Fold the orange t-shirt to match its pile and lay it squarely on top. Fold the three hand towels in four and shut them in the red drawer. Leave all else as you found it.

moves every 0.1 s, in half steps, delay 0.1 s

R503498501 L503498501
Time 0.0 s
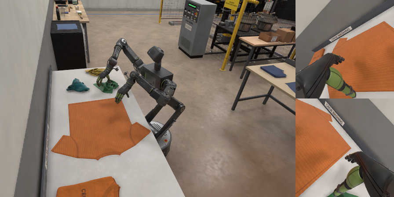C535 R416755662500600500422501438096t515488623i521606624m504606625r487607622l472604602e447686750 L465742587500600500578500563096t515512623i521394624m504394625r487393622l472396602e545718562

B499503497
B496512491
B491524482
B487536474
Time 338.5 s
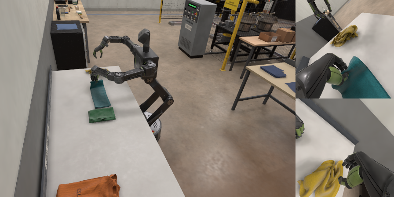C535 R377745785499600500406499466036t515521624i521572625m504572625r487573622l472575609e450712850 L385779708500600501534501406005t516458622i521438626m504439625r487445622l473443609e453726644

L509478485507500501500
L506484489504500500500
L504490494503500501500
hold
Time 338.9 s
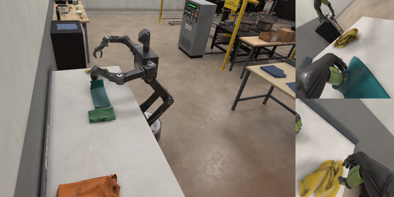C535 R377744785499600500406499466036t515521624i521572625m504572625r487573622l472575609e450712850 L386775705499600505534505406004t516458622i521438626m503439625r487445622l473444609e455726639

hold
hold
L507488490503500501500e501492493
L509476481505500502500e507488482
L511462467508500503500
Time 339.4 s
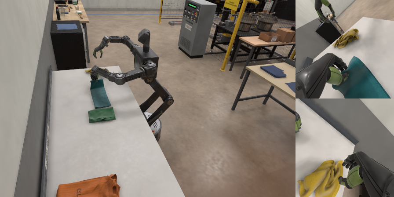C535 R377745785500600500406500466036t515521624i521572625m504572625r487573622l472575609e450712850 L386774705498600506534506406004t516458622i520438626m503439625r487445622l473444609e456725638

L516456458510500502500
L518456453510500502500
L518462453511500504500
L518470453511500504500
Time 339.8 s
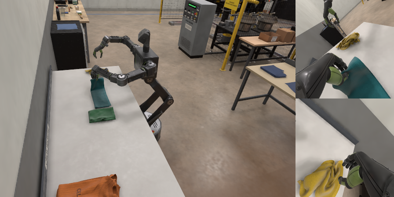C535 R377744785499600500406499466036t515521624i521572625m504572625r487573622l472575609e450712850 L389766697496599512534513407004t516458622i520438626m503439625r487445622l473444609e461723630

L519476448510500502500
L522478445512500501500
L523482442512500503500e538504462
L524484439511500504500
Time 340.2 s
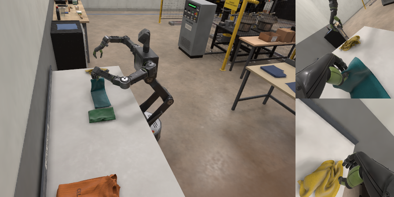C535 R377745785499600500406499466036t515521624i521572625m504572625r487573622l472575609e450712850 L393760687493598520533521408004t516458621i521438626m503439625r487445622l473444609e468725621

L524486439511500504500
L523492442510500502500
L523496442510500502500
L523502442510500502500
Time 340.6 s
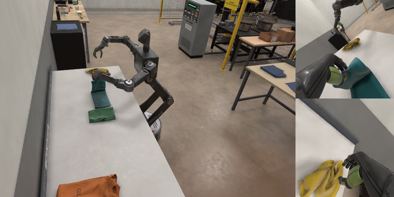C535 R377744785499600500406499466036t515521624i521572625m504572625r487573622l472575609e450712850 L398758674490596527532529410004t516457621i521438626m503439625r487445622l473444609e477727614

L522508440510500502500
L523514442510500502500e534516483
L523518442511500504500e532512484
L521522443511500504500
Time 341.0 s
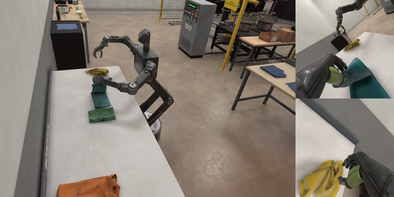C535 R377744785499600500406499466036t515521624i521572625m504572625r487573622l472575609e450712850 L402759663488594533532535412004t516457621i521438626m503439625r487445622l473444609e485730610

L522524445508500503500
L521524447507500501500
L518526451507500501500
L518532451507500501500
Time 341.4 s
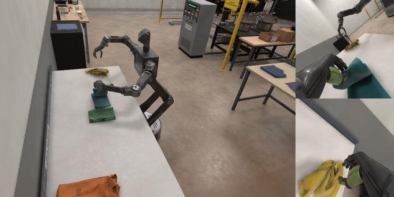C535 R377745785499600500406499466036t515521624i521572625m504572625r487573622l472575609e450712850 L407764651486590540531543415004t516457621i521438626m503439625r487445622l473444609e492734607

L518534453505500502500
L517538453505500502500
L516540456505500502500
L516542458505500502500e503512503
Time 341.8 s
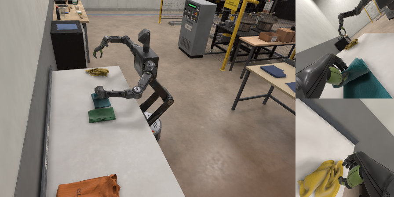C535 R377744785499600500406499466036t515521624i521572625m504572625r487573622l472575609e450712850 L410772640484588544530547417003t516457621i521438626m503439626r487445622l473444609e495738607

L515540460
L512532468
L508522479503500501500
L506512489
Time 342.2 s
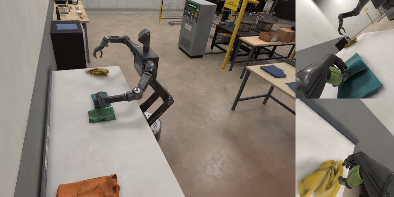C535 R377744785499600500406499466036t515521624i521572625m504572625r487573622l472575609e450712850 L413781632483587547530550418003t516457621i521438626m503439626r487445622l473444609e495740608

L503504497500500500500
hold
hold
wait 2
L501498502
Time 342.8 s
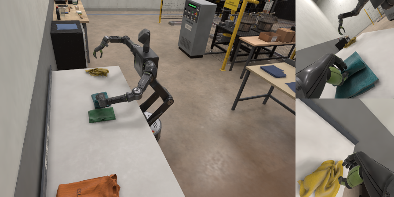C535 R377744785499600500406499466036t515521624i521572625m504572625r487573622l472575609e450712850 L414783631483586547529550419003t516457621i521438626m503439626r487445622l473444609e495741608

hold
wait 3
L504498498t501489495i500514495m501507497
L503498497t501493498i500511497m501506498r500499500l500499500
Lt500505502i500504499m501501499r500494500l500494500
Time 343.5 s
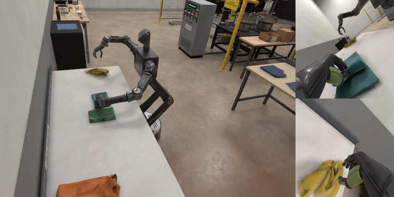C535 R377744785499600500406499466036t515521624i521572625m504572625r487573622l472575609e450712850 L413783631483586547529550419003t516457621i521438626m503439626r487445622l473444609e495741608

L501496497t499512503i500500499m500498499r500492499l500493500
L503496497t499514502i500497499m500495499r500490499l500493500
Lt499513502i500494500m500494500l500492500
L504498498t500509500i500494500m500495500r500494500l500493500
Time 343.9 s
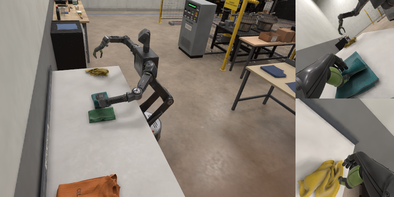C535 R377744785499600500406499466036t515521624i521572625m504572625r487573622l472575609e450712850 L413782630483586547530550419013t515466624i521438625m504438625r487439621l473438609e494741608

L503500497i500496500m500496500r500495500l500494500
L504498494t500503500i500496500m500496500r500495500l500495500
L506498489497500499500t500501500
L508496479495500498500t500504500i500495500m500495500r500495500l500495500
